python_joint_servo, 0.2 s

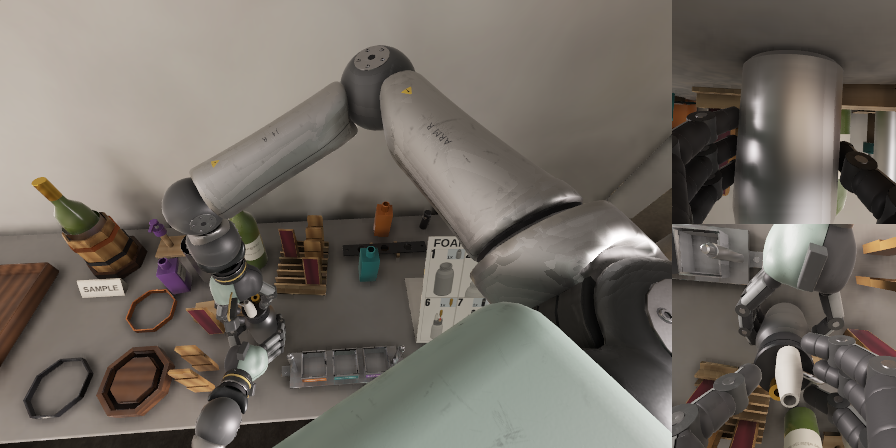R joints 97 11 -111 105 -70 1 110, 439 -12 198, 0 -1 -100, 29 96 -1, 39, tips 0 -27 145, 23 22 146, 0 30 147, -23 22 146. L joints 0 31 -61 104 19 -16 -71, 448 -18 66, 73 -56 -40, 61 79 1, 67, tips 0 45 145, 23 -39 146, 0 -39 146, -23 -37 146. Torso joints 843. Base. Head -30 50. Camera 121 -38 785, 55 -32 -77, -50 -87 0
right.servo_j([1.689, 0.195, -1.933, 1.840, -1.222, 0.023, 1.928])
right.gripper.move(0.039)
right.move_thumb(0.000, -0.027, 0.145)
right.move_index(0.023, 0.022, 0.146)
right.move_middle(0.000, 0.030, 0.147)
right.move_ring(-0.023, 0.022, 0.146)
left.servo_j([-0.006, 0.546, -1.065, 1.814, 0.330, -0.279, -1.235])
left.gripper.move(0.067)
left.move_thumb(0.000, 0.045, 0.145)
left.move_index(0.023, -0.039, 0.146)
left.move_middle(0.000, -0.039, 0.146)
left.move_ring(-0.023, -0.037, 0.146)
torso.move(0.843)
base.move(0.000, 0.000, 0.000)
head.move(-0.524, 0.872)

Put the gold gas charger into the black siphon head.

right.servo_j([1.717, 0.192, -1.919, 1.841, -1.237, 0.051, 1.885])
right.gripper.move(0.035)
right.move_thumb(0.000, -0.026, 0.145)
right.move_middle(0.000, 0.028, 0.147)
right.move_ring(-0.023, 0.023, 0.146)
left.servo_j([-0.007, 0.545, -1.066, 1.813, 0.332, -0.276, -1.237])
left.gripper.move(0.052)
left.move_thumb(0.000, 0.014, 0.140)
left.move_index(0.023, -0.021, 0.143)
left.move_middle(0.000, -0.022, 0.144)
left.move_ring(-0.023, -0.022, 0.144)
